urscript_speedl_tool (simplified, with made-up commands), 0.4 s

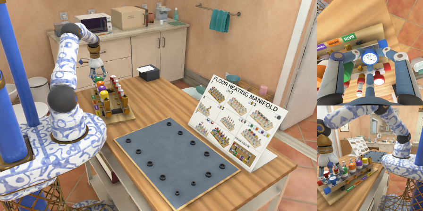R -385 698 1460, -2 100 1, 45 0 89, 35, tips 0 -25 145, 21 12 145, -23 13 145. Base. Camera 801, 1 52 85, 100 -1 0

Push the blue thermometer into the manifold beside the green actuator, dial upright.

speedl(in_tool([0.001, 0.000, -0.024, 0.00, 0.00, 0.00]), a=5)
rq_move(218)
set_thumb([0.000, -0.010, 0.006])
set_index([0.012, 0.007, 0.009])
set_middle([-0.013, 0.008, 0.009])
set_base([0.000, 0.000, 0.000])
